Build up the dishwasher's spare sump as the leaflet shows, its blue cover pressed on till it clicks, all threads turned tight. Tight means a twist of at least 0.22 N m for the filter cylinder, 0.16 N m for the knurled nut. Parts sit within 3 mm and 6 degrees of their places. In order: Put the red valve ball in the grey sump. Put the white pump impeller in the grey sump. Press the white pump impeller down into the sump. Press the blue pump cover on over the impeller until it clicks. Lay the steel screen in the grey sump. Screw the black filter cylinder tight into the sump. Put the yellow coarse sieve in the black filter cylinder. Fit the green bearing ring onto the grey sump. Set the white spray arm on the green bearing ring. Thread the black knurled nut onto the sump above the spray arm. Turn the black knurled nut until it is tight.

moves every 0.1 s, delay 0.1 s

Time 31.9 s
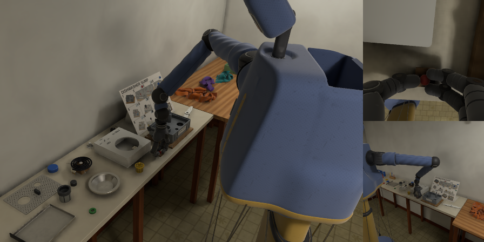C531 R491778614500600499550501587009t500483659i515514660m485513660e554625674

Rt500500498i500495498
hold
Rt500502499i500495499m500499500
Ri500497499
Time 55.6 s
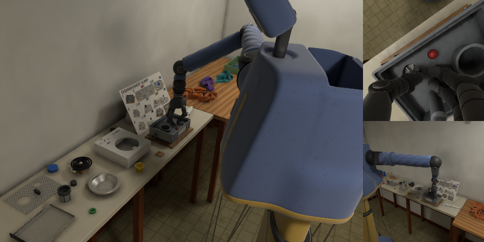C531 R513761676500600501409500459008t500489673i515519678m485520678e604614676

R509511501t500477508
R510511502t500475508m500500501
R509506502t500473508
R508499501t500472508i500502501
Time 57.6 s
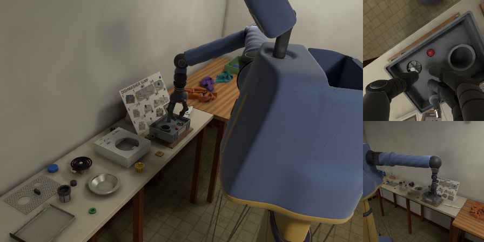C531 R513750676500600500409500459018t500479677i515519678m485519679e609613675

R501510500
R502512500
R501511499
R501508499
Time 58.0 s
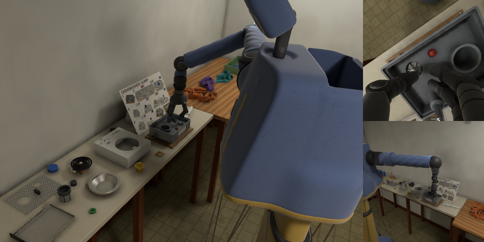C531 R513755676500600500409500459018t500479677i515519678m485519679e607613675

R501505499
R502504499
R502505499
R502507499
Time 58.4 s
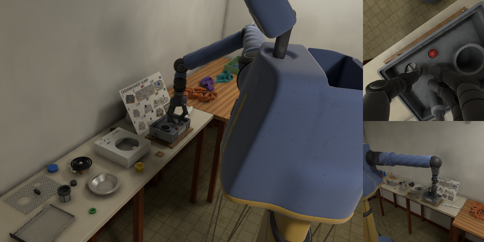C531 R513757677500600500409500459017t500480677i515519678m485519679e606614675

R501509499
R502510499
R502512499t500495502
R502515499499500501500t500494503
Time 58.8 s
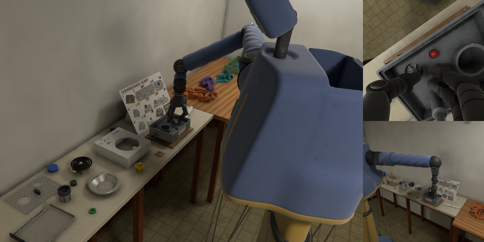C531 R514759677501600501409501459013t500484674i515519678m485519679e605614676

R501514499t500493504
R500513498t500492505
R500512498t500491506
R499505497t500489506
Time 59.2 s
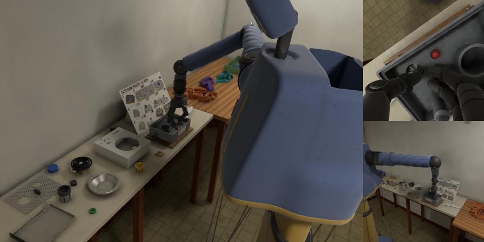C531 R514760677501600501409502459012t500484673i515519678m485519679e604614676

R499497497t500488507
R500487498t500488506
R501478498
R501474497t500501499
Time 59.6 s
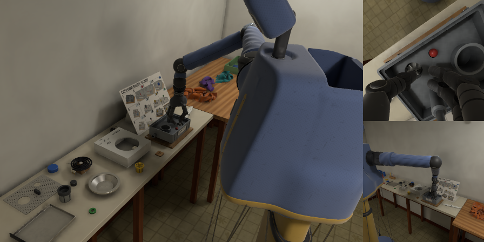C531 R513757677501600500409501459023t500473680i515519678m485519679e605614676

R501478496t500506497
R501487497t500507497
Rt500504498
R500499500
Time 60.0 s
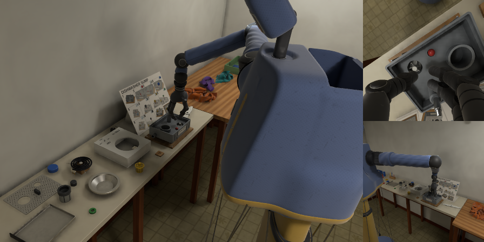C531 R513749676500600500409500459019t500478678i515519678m485519679e610612675

hold
hold
hold
R501486498t500492500i500508500m500508500
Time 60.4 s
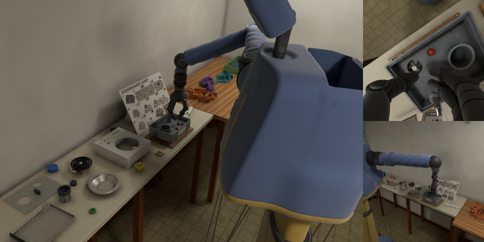C531 R513750676500600500409500459017t500479677i515519678m485519679e609612675

R500475498t500484500i500516500m500516500
R493468495501499501500t500478500i500522500m500523500
R483468491503498502500
R465482484510496505500
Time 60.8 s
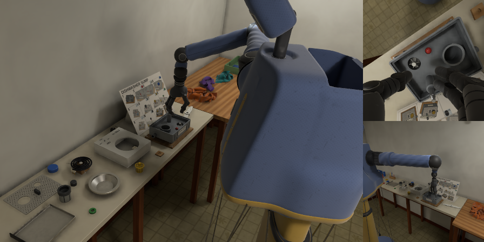C531 R511739675498600501409499458052t500462677i515536678m485536679e612611674

R450497476517494510500
R442504472521493515500
R442505472522492518500
R444505472521492519500
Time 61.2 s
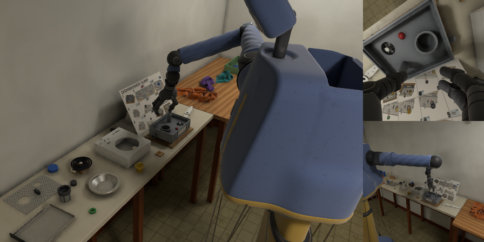C531 R489738667482595525414497449064t500456677i515542678m485543679e602613676

R445505471518492518500
R446505469512492514500e459511501
R446505468505492509500
R439504463502491506500
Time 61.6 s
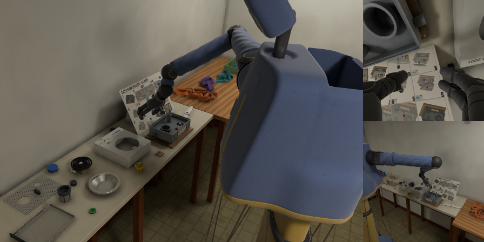C531 R466740658460582541421492440064t500456677i515542678m485543679e587618677

R443505461501491503500
R450505461500491502500
R453504459499492503500e455508492
R455504457499492503500e454507490
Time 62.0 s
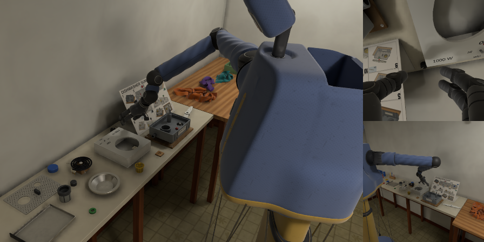C531 R440743641451580536430489429064t500456677i515542678m485543679e563623676

R456503457499492502500
R455504455499492502500
R455504456500492503500
R455504456500491503500e458510482
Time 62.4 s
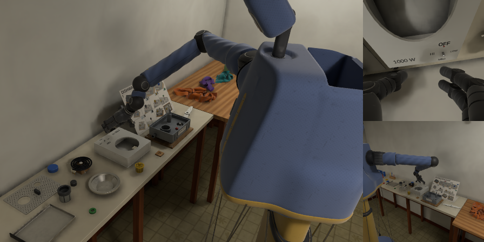C531 R423745625446579530438486423064t500456677i515542678m485543679e542627671

R455504456500492502500e457509482
R455504456500492502500e458510480
R456504455499492502500e459510477
R456503455498492498500e456507474
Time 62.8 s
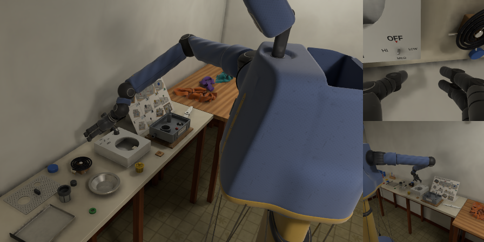C531 R399748605440577522449485415064t500456677i515542678m485543679e522631662

R455503456497492493500e450503468
R454502458496492486500e446505461
R454501459496493481500e446518454
R461502463496494480500e448519450
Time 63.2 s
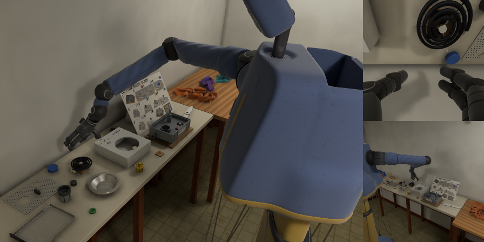C531 R379750586450586511458487410064t500456677i515542678m485543679e500633649

R467503467497495481500e448508447
R469502471498496483500e449501443
R471504473499496485500e452501440
R473507474499496487500e455502437
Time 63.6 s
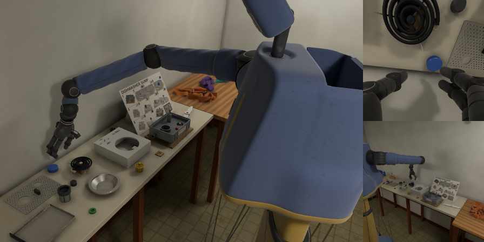C531 R364753573474597503462493408064t500456677i515542678m485543679e478637627

R478511478499496489500
R487517487500497492500
R496519496501498495500
R500510499
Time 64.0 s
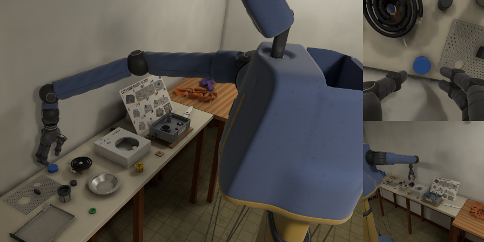C531 R356760566489599501466497406064t500456677i515542678m485543679e463639604

hold
R502498499500500501500
hold
R501502499
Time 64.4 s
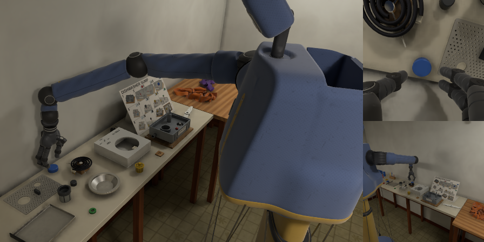C531 R356762566490599501467497406064t500456677i515542678m485543679e461640602

R501508501
R501515502
R502519502
R502519502
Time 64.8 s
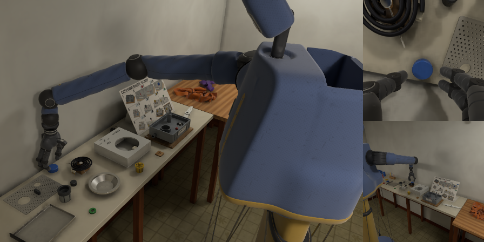C531 R356767566490599501467497406064t500456677i515542678m485543679e461642600

R501515501
R501510500
R502504498
hold
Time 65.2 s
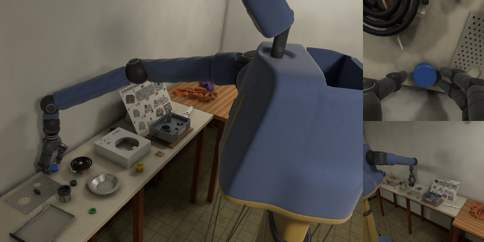C531 R356773567490599501467497406064t500456677i515542678m485543679e461647598

hold
R501498499
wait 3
R500498499
hold
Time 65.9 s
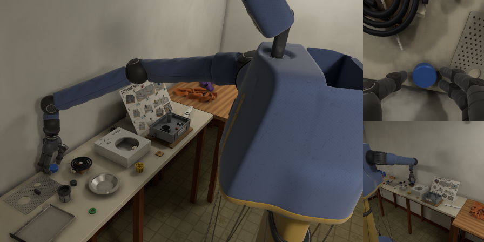C531 R356773567489599501467497406064t500456677i515542678m485543679e461647598

hold
hold
Rt500505500i500495500m500494500
hold
Rt500505500i500495500
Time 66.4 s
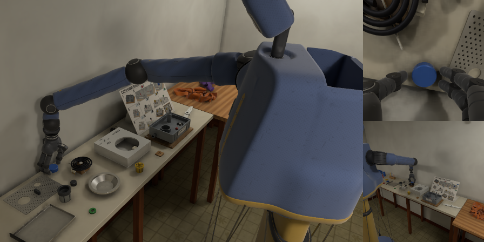C531 R355773567489599501467497406064t500456677i515542678m485543679e461647598

Rt500506500i500495500m500494500
Rt500506500i500495500m500494500
Rt500506500i500495500m500494500
Rt500506500i500495500m500494500
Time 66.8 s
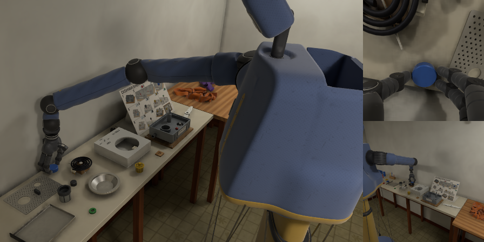C531 R355773567489599501467497406051t500463677i515536678m485536679e461647598

Rt500501500i500499500m500498500
Rt500507498i500495499m500494498
Rt500515495i500490497m500489496
Rt500522493i500484496m500484495
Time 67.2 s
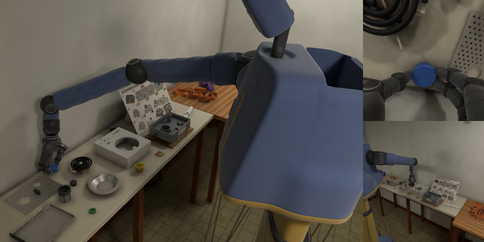C531 R355773567489599501467497406045t500466677i515534678m485532679e461647598

Rt500520493
Rt500520494m500484496
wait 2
R502489499
R503478499500500501500
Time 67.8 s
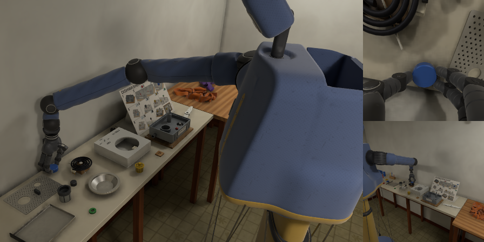C531 R356773567489599501467497406042t500468676i515533678m485532678e461647598

R507467502501501504500
R514462507501503508500e520483542
R521464511501505512500e529485553
R528471513501505514500
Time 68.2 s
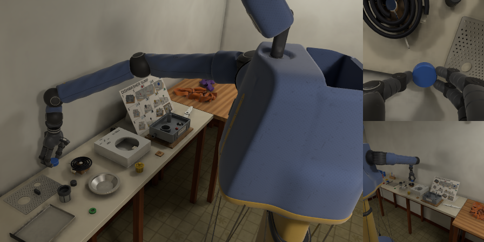C531 R358761569483599502465496406042t500468676i515533678m485532678e467641610

R531476512501504515500
R536479515501505517500e544491553
R543485517501505518500e550495552
R551490520502506519500e557501552
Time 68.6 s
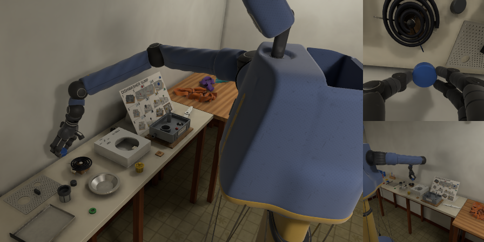C531 R371751575461592507460490409042t500468676i515533678m485532678e484636634

R557494522502506519500e561506547
R560498523502506514500e559506542
R560499524501507507500e551502534
R557499524499507501500e544498526
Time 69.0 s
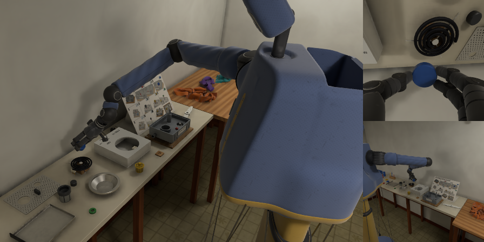C531 R391747583442580514456483412042t500468676i515533678m485532678e509636654

R556499524499507498500e540495522
R557499524499507497500e540493521
R557498524499507496500e539492519
R557498526499507496500e541492517
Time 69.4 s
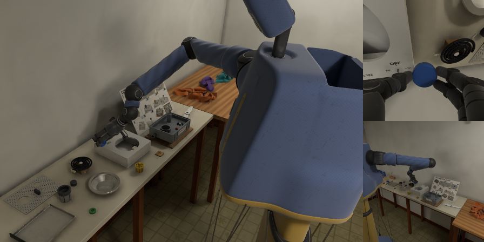C531 R416747593442579519447481417042t500468676i515533678m485532678e528634664

R556499528500508496500e541491518
R554499530500508496500e542490515
R552498532501508496500e543489515
R550498535501508497500
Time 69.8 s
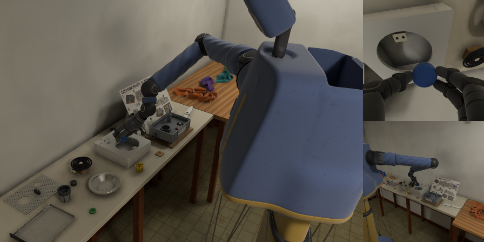C531 R443746607448582525436482425042t500468676i515533678m485532678e546630671

R549498538501508497500
R547498540502508497500
R545498542502509497500
R543497543502508497500
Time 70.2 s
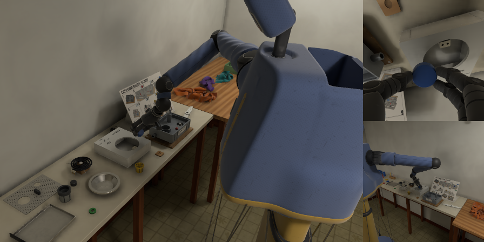C531 R465745623455584532427486433042t500468676i515533678m485532678e567625676

R543497544503508497500
R543497544503509497500
R541497544502509497500
R541497545497508495500
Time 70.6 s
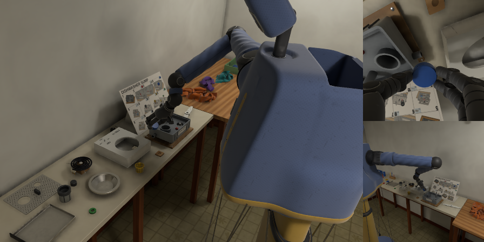C531 R484745642463584539419491442042t500468676i515533678m485532678e588618677

R541496545491508490500e549484495
R541495546485508487500e545487494
R545497553479509484500
R544499549478507486500i500484496
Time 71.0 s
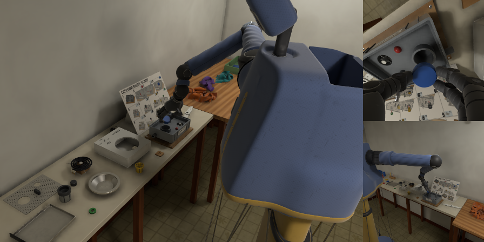C531 R501744661477592533412495452042t500468676i515533678m485532678e607611675

R536500539482506490500
R526507529487505493500
R515515516493503496500
R507516507
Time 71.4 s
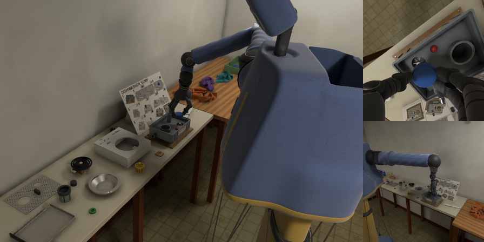C531 R517746678493599508408497462042t500468676i515533678m485532678e618608673

hold
hold
hold
hold
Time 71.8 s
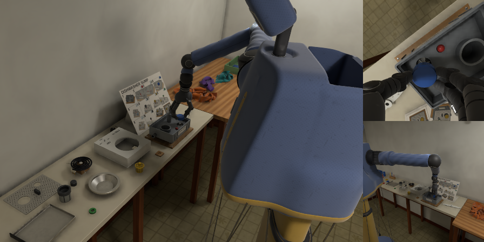C531 R519750680495600506407497463042t500468676i515533678m485532678e617608673

R502505497499503500500t500529489i500476492m500476493
R502512495499505500500t500536485i500471490m500471490
R501514496500504500500i500470490m500471490
R500514498t500536484m500471490
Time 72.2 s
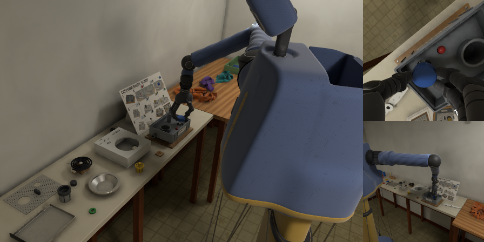C531 R520753679495600505406497466041t500468676i515532678m485531678e616609674

R501514499t500536484i500470490
R501512499500500501500
R501508498
R501505498
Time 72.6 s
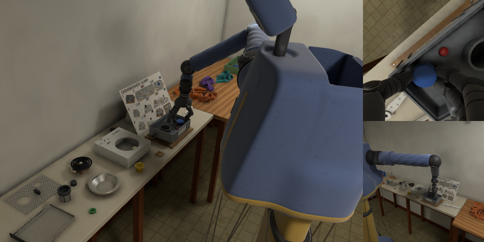C531 R519760679495600505405497468040t500469676i515532678m485531678e612610674

R501504498e497505501
R501507499
R501509499
R500510499
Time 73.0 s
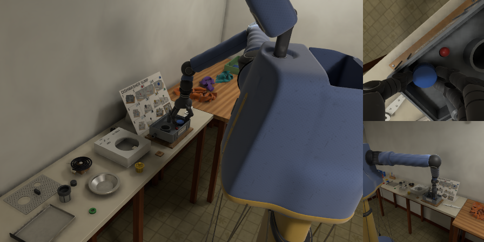C531 R519761679495600505405497468040t500469676i515532678m485531678e612610674

R500510498i500471491m500470490
R500509498
R501502498
R501496498
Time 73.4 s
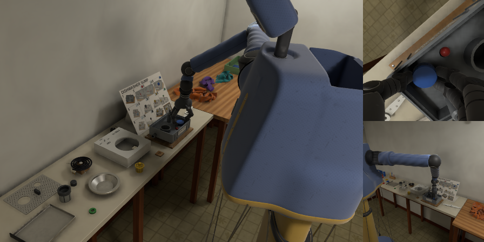C531 R519761679495600505405497468040t500469675i515532677m485531678e612611674

R501496498
R500496498
hold
hold
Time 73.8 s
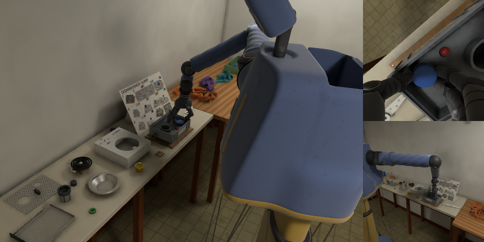C531 R519761679495600505405497468040t500469675i515532678m485531678e613610674

Rt500519494i500485496m500484496
Rt500501500i500499500m500499500
Rt500499500i500501500m500501500
R501497498t500498500i500503500m500503500
Rt500498500i500503500m500503500
hold
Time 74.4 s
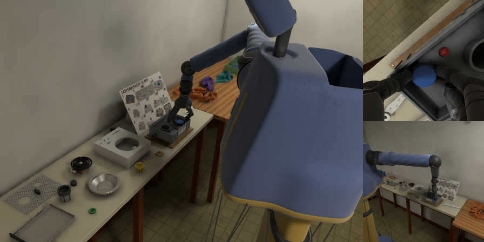C531 R519760679495600505405497468047t500465676i515535678m485534678e613610674

Rt500499499i500501500
Rt500500499
R501495499
R501487499
R501481499t500499501m500502500
R501478498
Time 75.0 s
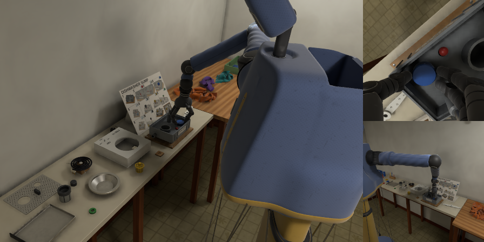C531 R519758679495600505405497468049t500464675i515536678m485535678e614610674

R501482499t500498501
R501491499
hold
hold
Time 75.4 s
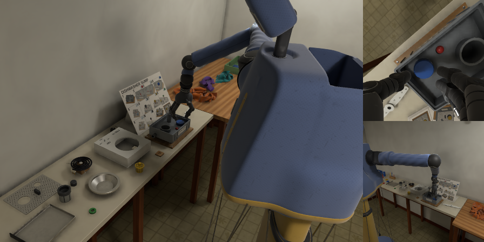C531 R519752679495600505405497468051t500463676i515536678m485537678e617608673

hold
R501487499t500508500i500492500m500491500
R500474498t500503499i500497499m500497499
R494467495501500500500t500515496i500488497m500488497e506501499
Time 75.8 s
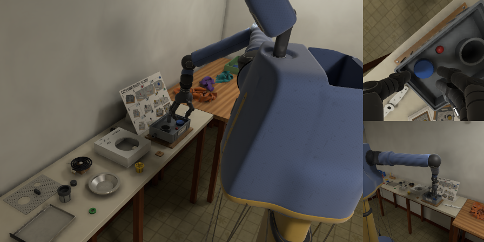C531 R519750679495600505405497468049t500464676i515535678m485535678e618608673

R484467491504499501500t500504500i500495500m500494500e499504500
R466480483511497505500i500497501m500496501e484505504
R451496475517495509500t500500502i500499501m500498501e471509507
R443503472521494513500t500506499i500495499m500495499
